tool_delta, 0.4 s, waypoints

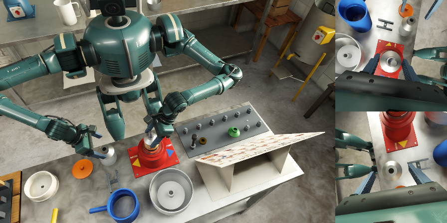R -273 806 429, 47 87 17, 34 0 -94, 92. L -63 758 441, -46 87 -17, -34 0 94, 61. Base. Camera 926, 0 80 60, 100 -1 0

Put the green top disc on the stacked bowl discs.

R500500500501500500500 L503500496500500500509 B501500500
